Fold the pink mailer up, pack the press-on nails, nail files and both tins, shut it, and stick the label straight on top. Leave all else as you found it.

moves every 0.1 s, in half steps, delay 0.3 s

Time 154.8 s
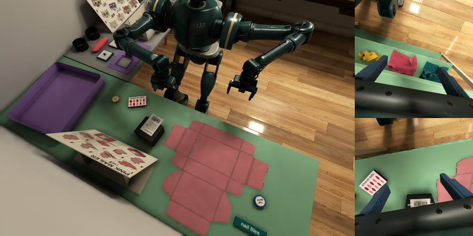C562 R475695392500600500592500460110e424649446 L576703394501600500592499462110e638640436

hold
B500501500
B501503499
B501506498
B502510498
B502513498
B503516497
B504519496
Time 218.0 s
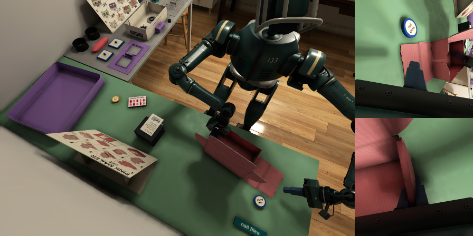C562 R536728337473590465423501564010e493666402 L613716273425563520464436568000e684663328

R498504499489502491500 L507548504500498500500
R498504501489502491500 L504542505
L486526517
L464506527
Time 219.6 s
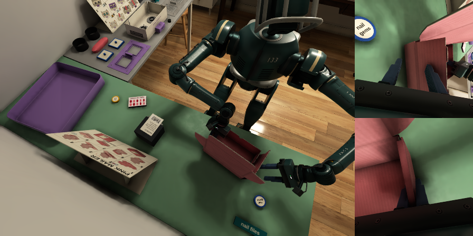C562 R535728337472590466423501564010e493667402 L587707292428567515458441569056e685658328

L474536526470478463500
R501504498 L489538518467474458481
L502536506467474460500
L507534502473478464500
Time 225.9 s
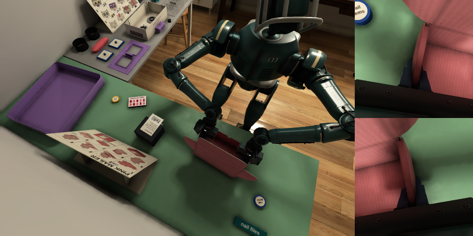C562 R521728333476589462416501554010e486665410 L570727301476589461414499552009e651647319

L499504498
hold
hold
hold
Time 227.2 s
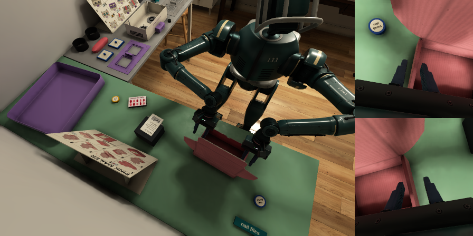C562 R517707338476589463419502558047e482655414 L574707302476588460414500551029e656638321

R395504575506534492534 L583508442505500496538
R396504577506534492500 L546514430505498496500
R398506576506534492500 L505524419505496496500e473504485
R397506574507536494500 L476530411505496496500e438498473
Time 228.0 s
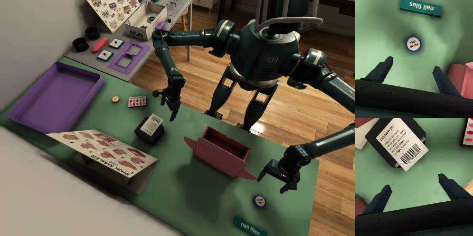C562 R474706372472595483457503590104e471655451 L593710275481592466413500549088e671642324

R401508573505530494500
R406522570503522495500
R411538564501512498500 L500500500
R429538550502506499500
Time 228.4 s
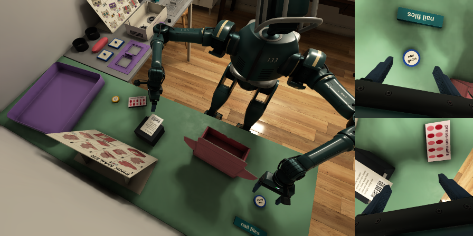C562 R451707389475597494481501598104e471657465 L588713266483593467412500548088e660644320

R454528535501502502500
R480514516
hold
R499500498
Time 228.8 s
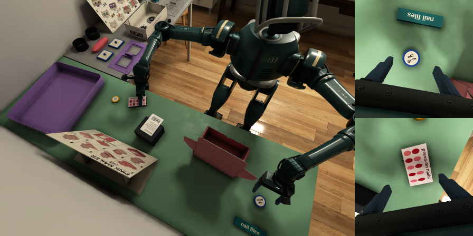C562 R434714402477597498490500600104e472659473 L588713266482593467412500548088e660644320

hold
R500500500
hold
hold
R502498499
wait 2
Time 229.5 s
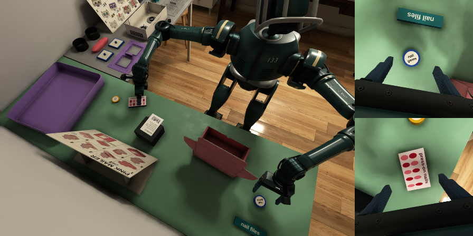C562 R433715403476597498490500599104e473659475 L588713266482593467412500548088e660644320

hold
R482534503 L500538487500502500500
R466568504499500502500 L499574477
R469576501e496510487 L498582480
R482558501501500502500e498508488 L496562487
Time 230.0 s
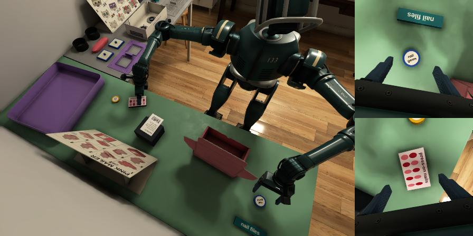C562 R433715403476597498490500599104e473659475 L588713266482593467412500548088e660644320

R492530500e497502490 L498536492
R498512501e499498496
Re500498500
R501500502500500500460 L500498500500500500460
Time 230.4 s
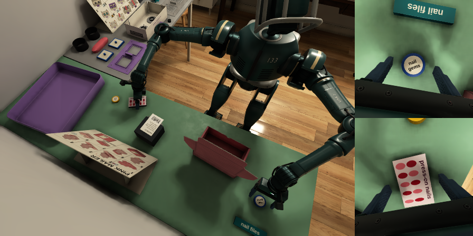C562 R427729404475597498490500599104e472662472 L588728262482593467412500548088e656652319

R500500500500500500460 L500500500500500500460
R500500500500500500460 L500500500500500500460
R500500500500500500466
hold
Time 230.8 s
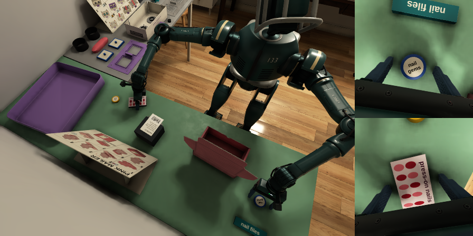C562 R427730404475597498490500599103e472661472 L588730262482593467412500548084e655652318

hold
hold
hold
hold
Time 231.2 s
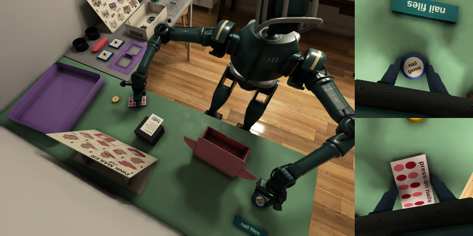C562 R427730404475597498490500599070e472661472 L588730262482593467412500548053e655652318

L500500500500500500490
R500500500500500500490
hold
R500496500 L500496500
R502474499 L501476502
R504452501 L504452505
R506442500 L504442507
R504446501 L504446505e510472505
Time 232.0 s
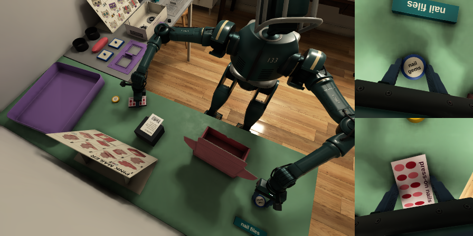C562 R427730404475597498490500599068e472661472 L588729262482593467412501548052e655652319

R502466499 L501466502
hold
R500498500
hold
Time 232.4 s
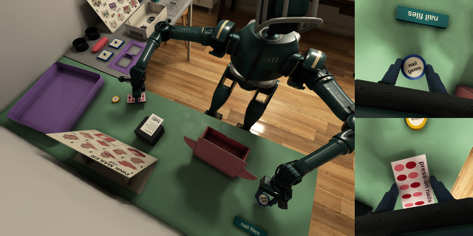C562 R428719404474597497490500599068e472659474 L588718263482593467412500548052e658647320

R501496498 L501498504
R514484490 L506486513
R530468481 L513468523
R553448468500496500500 L521448544
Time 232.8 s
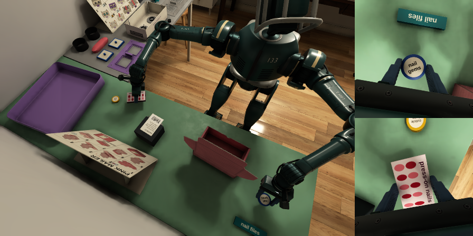C562 R428717404475597498490500600068e472659474 L588717263482593467413500548052e658646320

R574438453500492500500 L530438564
R587452443500478500500 L535450581
R596474436502462499500 L533470590502502499500
R603490432502452499500 L507486588e532486518
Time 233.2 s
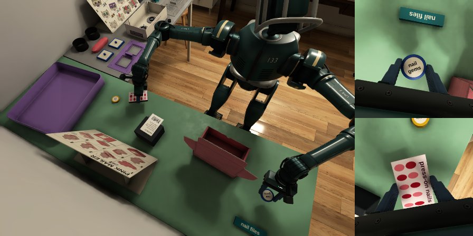C562 R434711400474597497489500599068e472658472 L591710269482593467413500549052e664643322

R607500431500448500500 L473494577502502499500
R607504431500446500500e497494449 L433500564
R607502431499446498500e499490442 L405502551
R605500431499446498500e502490437 L395504548501502502500
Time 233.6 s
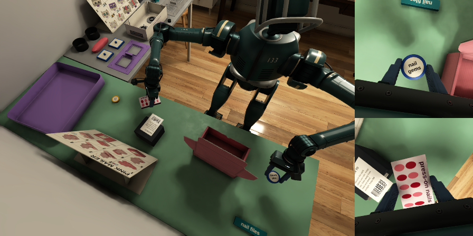C562 R455703385476597491465499594068e471656465 L596702287481593467413500550052e676640327

R601500434499448498500 L393502548
R581500449498460501500 L393502547e393484490
R554500465498472501500 L393502547e391488497
R526500482 L393502548e391494505
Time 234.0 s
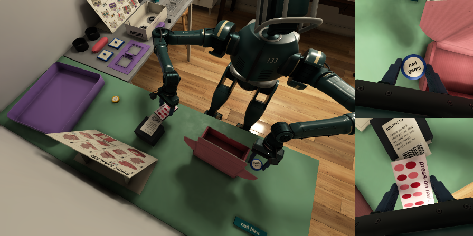C562 R478704370482597482430500571068e471654452 L578702300482593468414501550052e660635323

R507500494499496498500 L395504548e393498513
R500500500 L396504543499502502500
L407506538
L432512524
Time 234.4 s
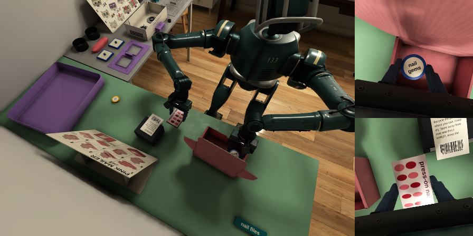C562 R491704361486597478416500554068e472654443 L555703310482593468414500550052e637633323

L459512510
L482508501
hold
hold
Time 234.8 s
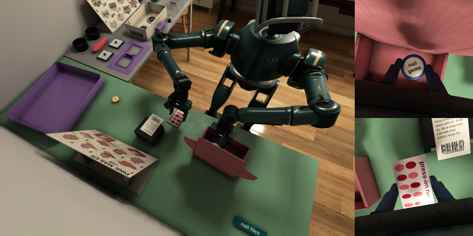C562 R491704361487597478416500554068e472654443 L536705318481593468414500551052e617635327

hold
L502530499500502500500
L504562501
L505588503499504498500
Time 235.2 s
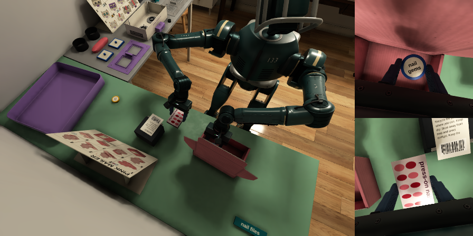C562 R491704361487597478416500554068e472654443 L533706319481593468414500551052e615636327

L503592503
L501574502498502501500e487532500
L501546502499502502513
L501520502
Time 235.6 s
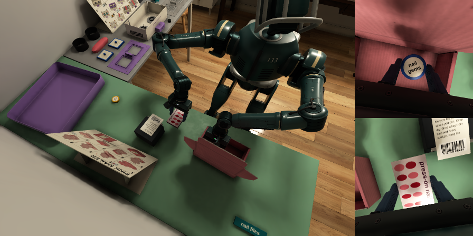C562 R491704361487597478416500554068e472654443 L534720319481593469415501553052e614642326

hold
hold
hold
hold
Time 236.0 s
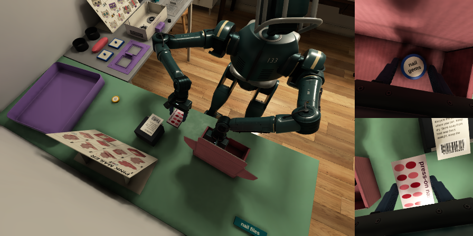C562 R491704361487597478416500554068e472654443 L534729319480593468415500553065e612647326

L500496500
L500478500
R503500497 L503454503
R519498486 L506422507
R542498473 L511400507499498498500
R572500454501500502500 L527408500
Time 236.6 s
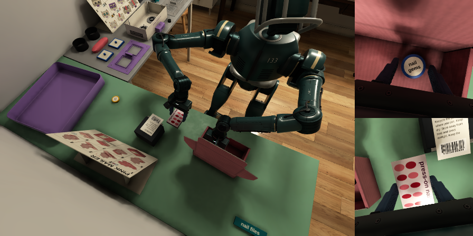C562 R491704361487597478416500554068e472654443 L534726319480593468415500553065e612646326

R592500437 L551432489500498500500
R604500427 L578464468499498502500e583470486
R606500429 L599488454496498501500
R607500431 L608500449496498501500
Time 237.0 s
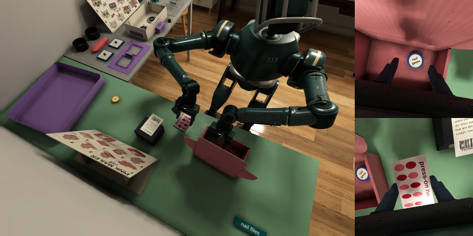C562 R502704353486597478416500554068e474653434 L539706320480593467415501553065e618636326

R606500429 L609502447498498501460
R606500429 L611504446498498501460
R604500429 L609502447496498501460e613512508
R602500428 L609502447496496501460e610514517
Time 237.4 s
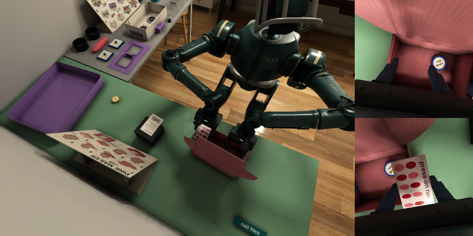C562 R525704337486597479416500554068e485652410 L560703310479591465414500552065e639632323

R593504433 L607500445496496501465e607522524
R564510448 L597502442496496501500e593528526
R535512464498500501500 L577502437496496501500e569524523
R511510482 L531500422494496502500e518512505
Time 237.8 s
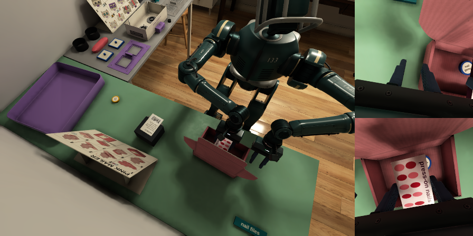C562 R548704321486597479416500554068e505652392 L584704298478590462413500550029e664635324

L487500406490496503500e468502484
L457500398488494503500e438498473
L443498394489494505500e420500470
L437500394489494505500e412506472
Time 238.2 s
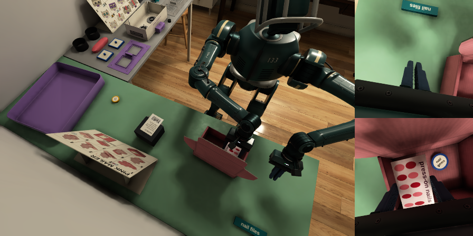C562 R555707314486597478416500554068e516654385 L596704282477588458412500548006e678640328

L437504394491496505500e407518474
L438518397493496504500e404530479
L443530406495498504500e401540483
L454530430
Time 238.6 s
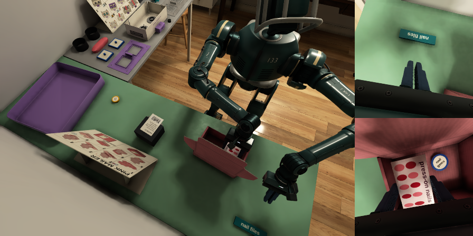C562 R555707314486597478416500554068e516654385 L584705259477584451410501543006e662641322

L470524455
L481512479
L492504494
hold
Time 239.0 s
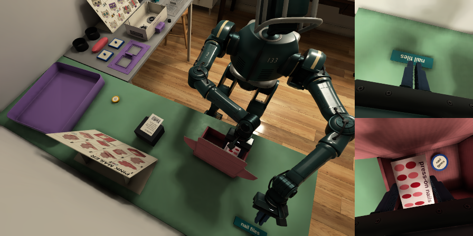C562 R555707314486597478416500554068e516654385 L575711241476582449409500542006e642649318

L498500501
R500504500 L498504499
R501528498 L495524489
R503558495 L494546479
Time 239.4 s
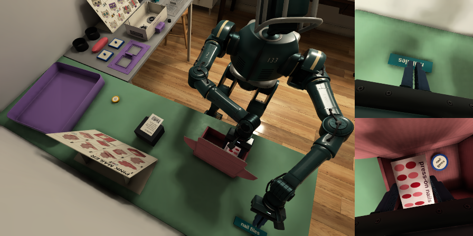C562 R555707314486597478416500554068e516654385 L573712239476582448409500542006e638651318

R503584495 L491562476
R501594496500498500500 L491562476
R501574498 L494548485
R502546499500500500513 L499532496
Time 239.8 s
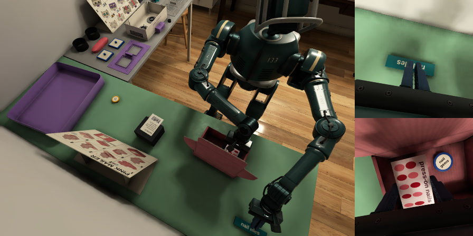C562 R555715314486597478416500554068e517657385 L572719236476582448409500542006e635655318

R502520499 L510514514498500501500
L520504532
L532502551
R500496500 L538504566
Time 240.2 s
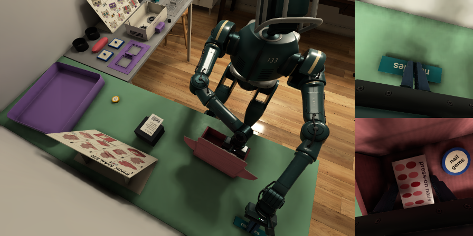C562 R556729313486597479415500553077e518665384 L571728234476582448409500542006e628664320

R501478502 L543506573
R501452504 L543508575
R502420506 L543508575e573492507
R501400510 L542508571504500499500
